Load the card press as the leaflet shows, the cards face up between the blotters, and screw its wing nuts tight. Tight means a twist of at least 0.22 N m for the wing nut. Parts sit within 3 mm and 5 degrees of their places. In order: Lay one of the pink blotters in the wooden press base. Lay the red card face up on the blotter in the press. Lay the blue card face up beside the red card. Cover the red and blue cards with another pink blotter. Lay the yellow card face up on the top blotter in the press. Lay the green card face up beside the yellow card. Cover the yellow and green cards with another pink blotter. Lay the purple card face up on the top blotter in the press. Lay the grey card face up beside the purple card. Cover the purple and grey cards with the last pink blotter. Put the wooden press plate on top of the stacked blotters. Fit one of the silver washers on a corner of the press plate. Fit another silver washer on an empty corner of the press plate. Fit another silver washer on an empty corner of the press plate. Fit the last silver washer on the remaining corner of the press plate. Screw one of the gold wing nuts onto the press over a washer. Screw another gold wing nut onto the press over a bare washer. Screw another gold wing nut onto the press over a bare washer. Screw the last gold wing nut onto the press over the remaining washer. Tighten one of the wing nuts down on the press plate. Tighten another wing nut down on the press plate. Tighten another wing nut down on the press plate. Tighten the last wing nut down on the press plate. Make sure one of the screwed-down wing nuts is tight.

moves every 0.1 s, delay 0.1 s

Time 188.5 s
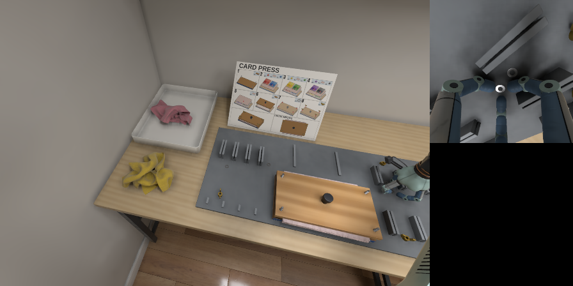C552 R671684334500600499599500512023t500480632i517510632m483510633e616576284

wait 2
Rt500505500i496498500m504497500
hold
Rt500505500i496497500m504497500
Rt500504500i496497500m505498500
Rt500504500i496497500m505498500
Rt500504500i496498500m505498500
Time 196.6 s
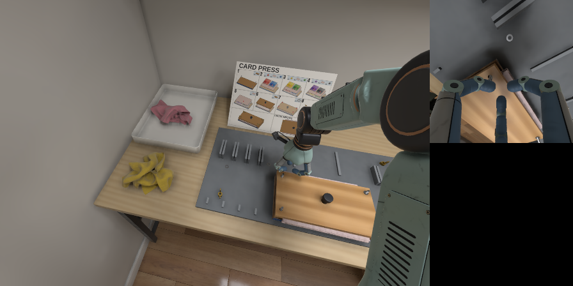C552 R560661347501600500596499529023t500481632i517510633m483510633e557535288

R441510518500496501500
R441513518500496501500
R441516518501496501500
R443517517501496501500
R446519516
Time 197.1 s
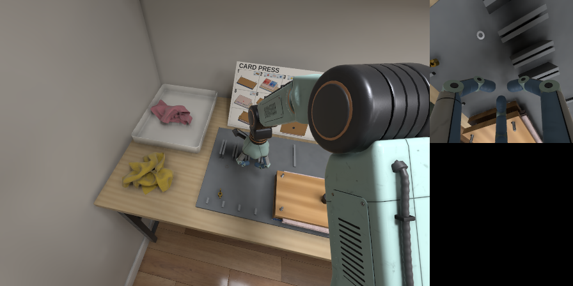C552 R527668356501600500593499536023t500481632i517510633m483510633e541545296

R452520514
R467518510501499501500
R480515506
R491508503
hold
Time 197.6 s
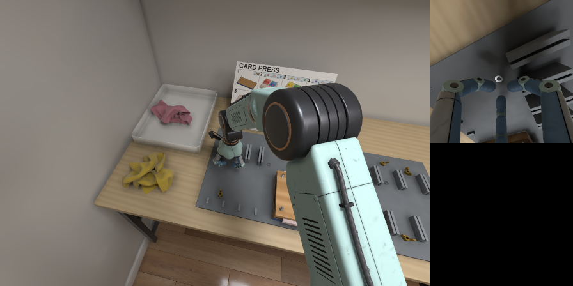C552 R511677361500600500593500537023t500481632i517510633m483510633e532555301

R500500500500500500500
R501500500
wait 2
R500502500
R500503499
R499504499
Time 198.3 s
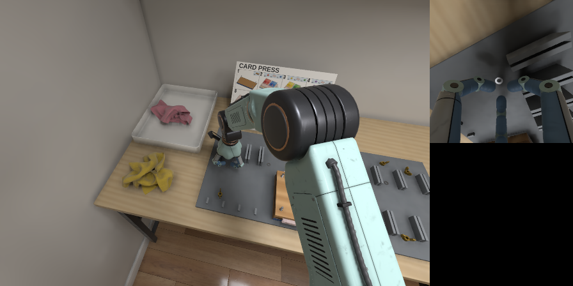C552 R511677361500600500593500537023t500481632i517510633m483510633e532555301

R499505499
R500506499
R500506499
R500506499
R500506500
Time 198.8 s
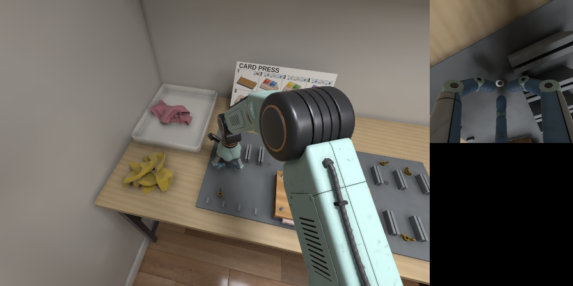C552 R511680360500600500593500537023t500481632i517510633m483510633e531557302

R500505500
R500505500500500501500
R500506500
R500506500
R500505500
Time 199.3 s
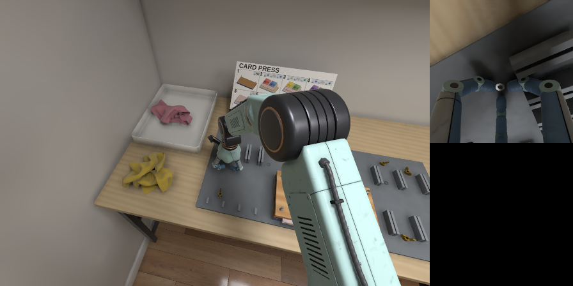C552 R511683360499600500593500537023t500481632i517510633m483510633e531559303

R500504500
R500500500
hold
hold
hold
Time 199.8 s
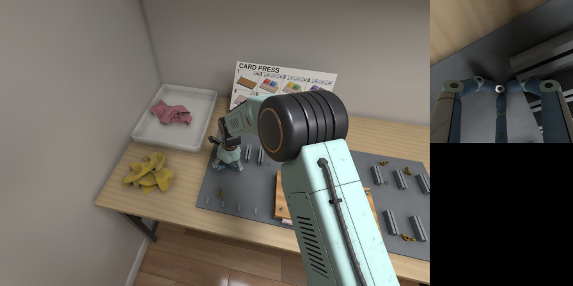C552 R511684360499600500593500537023t500481632i517510632m483510632e531559303

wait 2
Rt500505500i496498500m504498500
hold
R500501499t500505500i496498500m504498500
Rt500504500i496498500m504498500
R500501500t500504500i496498500m504498500
Rt500504500i496498500m504497500
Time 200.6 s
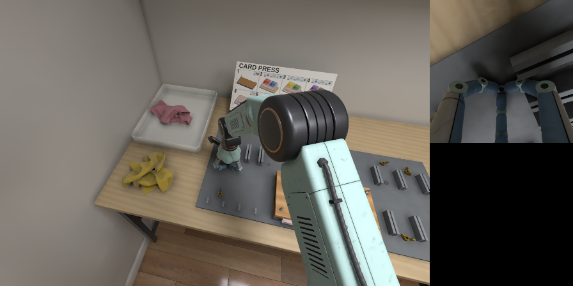C552 R511684360499600500593500537010t500488632i511507632m488507632e531559303

Rt500499500i500499500m500499500
Rt500501498i497498497m503498497
Rt500503497i496497496m504497496
Rt500503498i496498497m504498497
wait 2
R500497500
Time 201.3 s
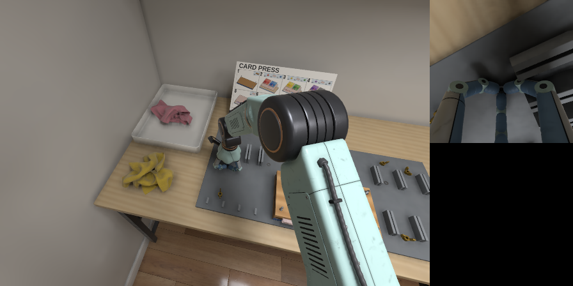C552 R511684360499600500593500537010t500487632i511506632m488507632e531559303

R500493500
R501486500
R505479498
R517474494
R530472489
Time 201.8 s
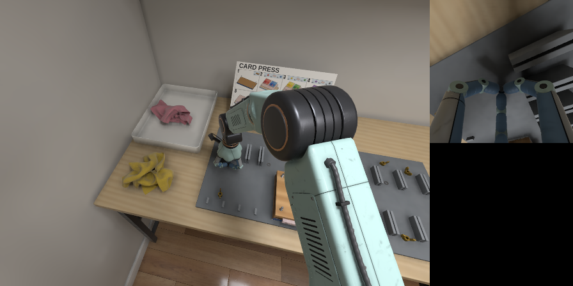C552 R513676359499600500593500537010t500487632i511506632m488507632e534552299

R544476484
R554480480
R558484478
R559485478
R557486478
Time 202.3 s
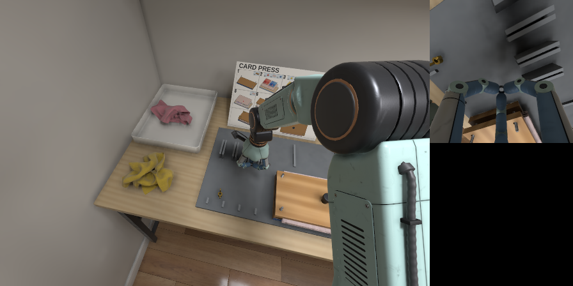C552 R536666351499600501593501537010t500487632i511506632m488507632e546540292

R552488480
R541492485
R527495490
R512498496
R504499499
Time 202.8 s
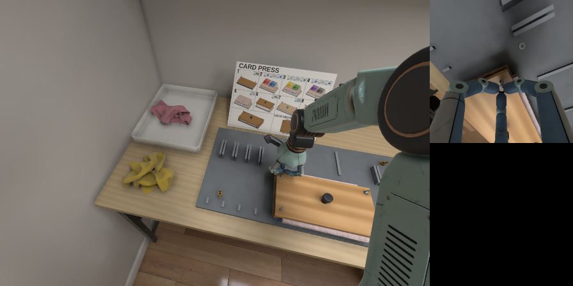C552 R560660342499600501593501537010t500487632i511506632m488507632e557532285

hold
hold
hold
R500502500
R500504500
R500505500
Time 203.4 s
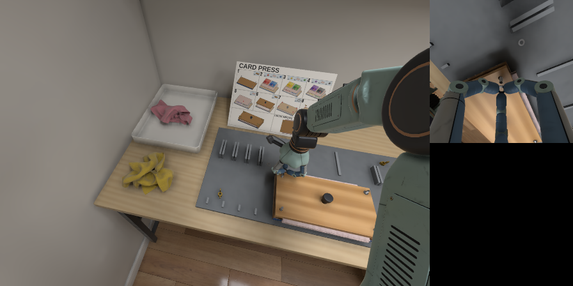C552 R561660342500600500593500537010t500487632i511506632m488507632e558532285

R500506500
R500506499
R500506499
R500506500
R500506500
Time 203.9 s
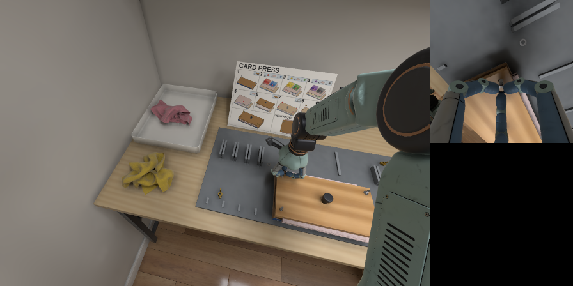C552 R561664342500600500593500537010t500487632i511506632m488507632e558534287

R500505500
R500505500
R500506500
R500506500
R500506500
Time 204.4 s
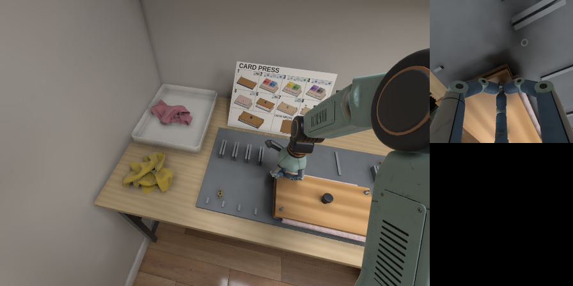C552 R561667342500600500593500537010t500487632i511506632m488507632e558536288

R500505500
R500505500
R500504500
hold
hold
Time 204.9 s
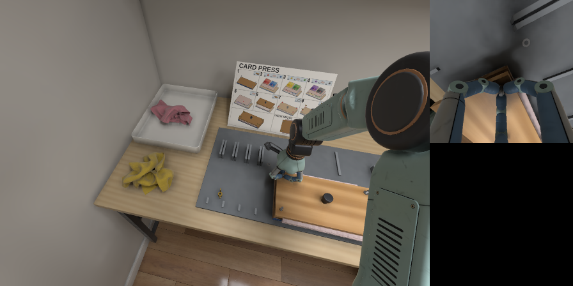C552 R561669342500600500593500537010t500487632i511506632m488507632e558537290

hold
Rt500502499i498499499m502499499
Rt500501500i499500500m501500500
Rt500498500i502501500m498501500
Rt500495500i504502500m496502500
Rt500493500i505503500m495503500
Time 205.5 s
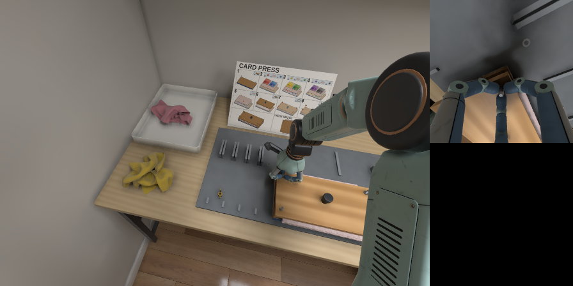C552 R561669342500600500593500537013t500486632i513507632m487508632e558537290

hold
hold
hold
R500497500
R500489500
R500484500
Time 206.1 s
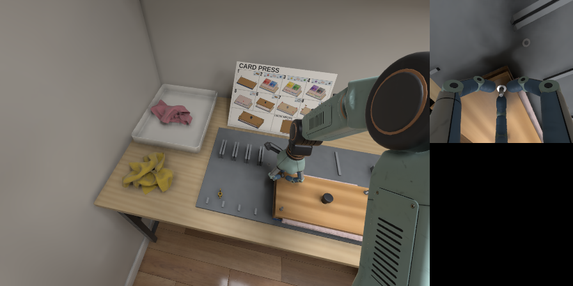C552 R561668342500600500593500537022t500481632i517509632m483510632e558536289

R499482500
R499487500
R500493501
hold
hold
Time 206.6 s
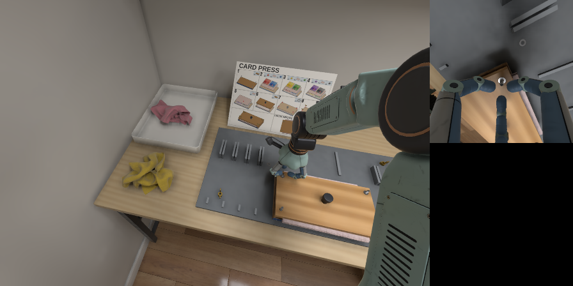C552 R561662342500600500593500537022t500481632i517509632m483510632e558533286

hold
R500501508501494498500t500488502i510506500m490506500
R499502518503486495500t500485506i521512513m479512513
R499505533507476491500t500477513i520512513m480511513
R499509545510468488500t500481512i515509510m485508510
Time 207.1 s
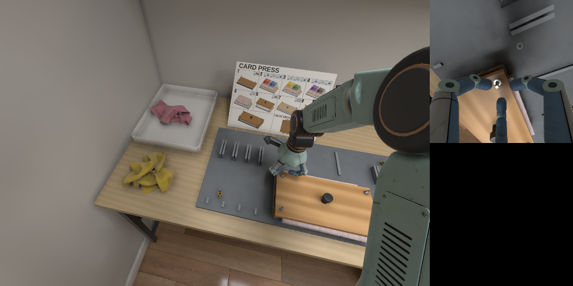C552 R561663347504600504586494550051t500468637i530517640m470517640e556536288

R499512550511466488500i508505504m492505504
R498512548510469489500t500495502
R499510538508477492500
R499507525505486496500m499500500
R500503513
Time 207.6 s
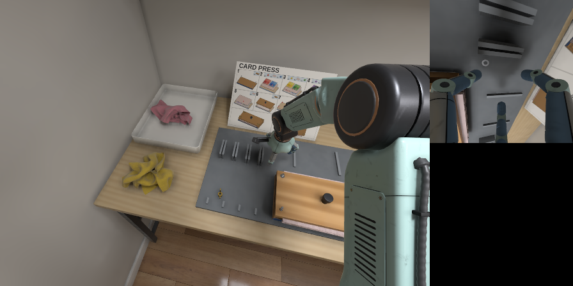C552 R561668371515596525548471583079t500452647i541524647m459524647e553545297

hold
R500500500501500500500
R500500500
R500501500
R499507499501500500500
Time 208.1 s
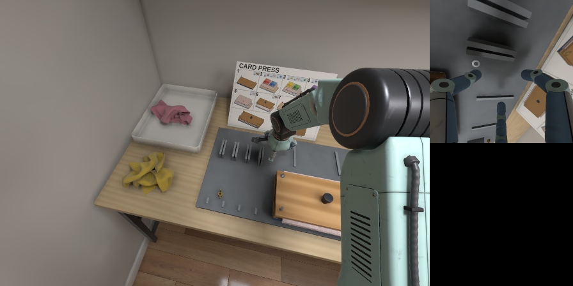C552 R561669373515595527545469584079t500452647i541524647m458524647e553546297

R498513497
R498514498
R499512499
R500507500
hold
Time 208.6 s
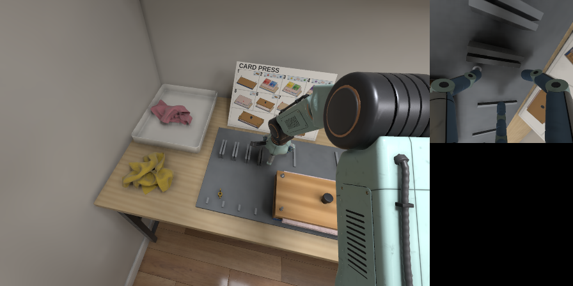C552 R560675372515595528545469584079t500452647i541524647m458524647e553549299

hold
hold
R500501500
R500502500
R500503500
R500504500
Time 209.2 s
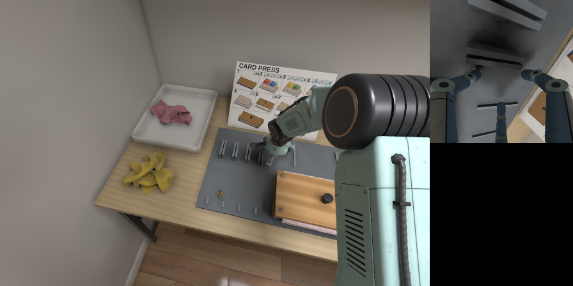C552 R560675372515595528545469584079t500452647i541524647m458524647e553549300

R500504499
R500500500
hold
Rt500498500
Rt500499500
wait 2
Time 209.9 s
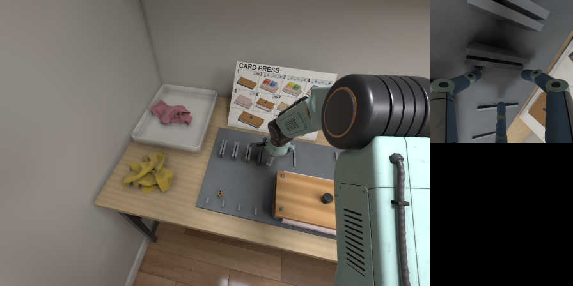C552 R560676372515595528545469584079t500452646i541524647m458524647e553550300

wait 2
R500501500
hold
R500502500
Rt500499501
hold
Rt500498501
hold
Rt500497500
hold
R500501500
Rt500497500
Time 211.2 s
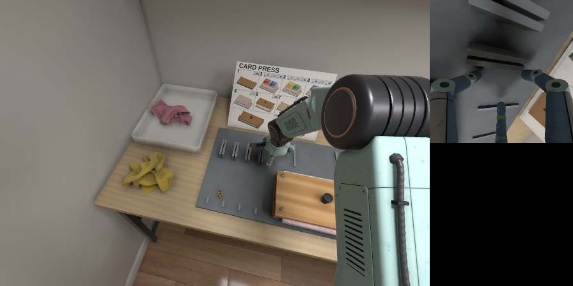C552 R560676372514595527545469584079t500453647i541524647m458524647e553550300

R502501499
R505501497
R509501495t500497501
R511501494
R510502495
